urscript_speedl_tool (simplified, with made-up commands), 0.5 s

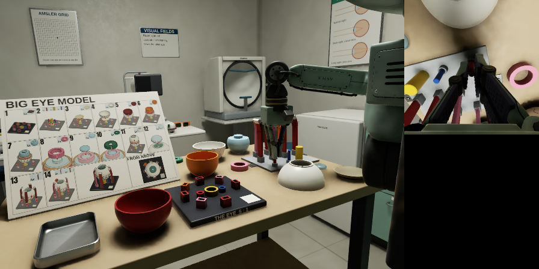R 226 223 778, 0 100 1, -99 0 -17, 9. Base. Camera 282, -1 20 98, 100 4 0

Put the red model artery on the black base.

speedl(in_tool([0.028, 0.047, -0.073, 0.00, 0.00, -0.03]), a=5)
rq_move(254)
set_base([0.000, 0.000, 0.000])
